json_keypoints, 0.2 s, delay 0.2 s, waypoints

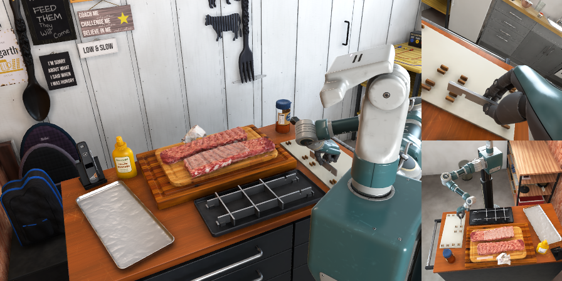R 382 -528 66, 14 -17 -98, -48 -87 8, 0, tips 15 39 124, 24 53 126, 6 54 126, -10 40 61, -21 40 55. Base. Camera -113 579 826, 61 -63 -48, -74 -67 -8
{"arm": {"points": [365.5, -507.9, 183.1, 386.7, -519.6, 65.2, 377.1, -537.0, 66.9], "thumb": [15.4, 39.0, 124.1], "index": [24.3, 53.5, 125.8], "middle": [6.4, 54.2, 125.7], "ring": [-9.6, 39.7, 60.7], "little": [-20.7, 39.7, 54.9]}, "base": [0.0, 0.0, 0.000]}

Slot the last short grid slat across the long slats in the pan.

{"arm": {"points": [365.7, -509.0, 188.7, 386.9, -519.6, 70.7, 377.5, -537.2, 72.2], "thumb": [17.0, 55.0, 118.2], "index": [21.8, 44.0, 122.2], "middle": [6.0, 45.0, 121.4], "ring": [-9.5, 40.5, 56.9], "little": [-20.9, 40.4, 52.4]}, "base": [0.1, 0.1, 0.000]}
